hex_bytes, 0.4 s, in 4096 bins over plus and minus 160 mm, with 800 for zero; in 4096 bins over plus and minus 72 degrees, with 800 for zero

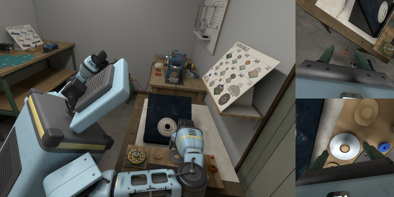R 228 716 608, -1 100 0, 58 0 -81, 108. L -178 476 942, 41 91 10, 25 -1 -97, 65. Base. Camera 756, 4 51 86, 100 -8 0

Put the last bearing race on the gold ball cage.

7FE80685280080080003D800800800800800800696800800800
